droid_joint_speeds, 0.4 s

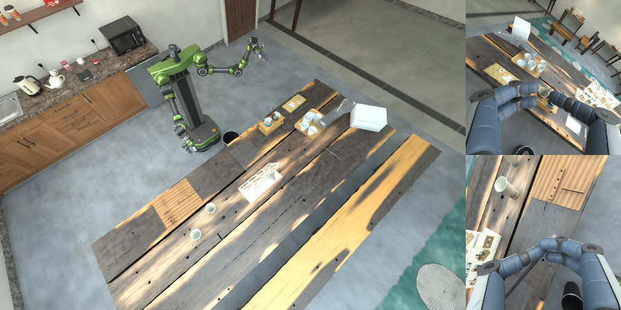R joints 17 56 82 21 -80 136, 801 -420 344, 43 -26 -86, -84 -46 -28, 0, tips 0 -7 129, 12 3 130, -12 9 132. L joints 58 72 87 78 -95 107, 583 654 599, 84 20 -51, 42 -83 37, 14, tips 0 16 129, 12 -15 131, -12 -15 131. Torso joints 505. Base. Camera 1708 -569 1850, -39 24 -89, 63 78 -6

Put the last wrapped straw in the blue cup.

[0.00, 0.00, 0.00, 0.00, 0.00, 0.00, 1.00, 0.000, 0.000, 0.000, 0.000, 0.000, 0.000, 0.000, 0.000, 0.000, 0.00, 0.00, 0.00, 0.00, 0.00, 0.00, 0.88, 0.000, 0.000, 0.000, 0.000, 0.000, 0.000, 0.000, 0.000, 0.000, 0.000, 0.000, 0.290, 0.007]
